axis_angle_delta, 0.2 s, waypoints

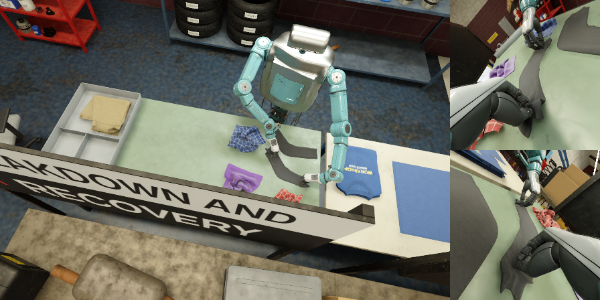R 461 111 18, 4 4 -100, 65 75 6, 2, tips 14 40 124, 22 55 126, 4 58 125. L 543 377 15, 4 -8 -100, -37 92 -9, 0, tips 17 -45 122, 22 -57 126, 5 -52 124. Base. Camera 1355 161 1585, -42 -19 -89, -49 87 5

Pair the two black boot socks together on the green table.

right position: 0.1 0.0 0.3; rotation: -0.85 0.53 0.01 0.7; gripper: 1.1; thumb: 0.1 -0.7 0.0; index: -0.1 0.6 -0.1; middle: 0.0 0.3 0.0
left position: 0.0 0.0 -0.2; rotation: 0.84 0.45 -0.30 0.2; thumb: 0.3 -2.7 -1.5; index: -0.2 2.5 -1.2; middle: 0.0 1.0 -0.5
base: 0.0 0.0 0.0
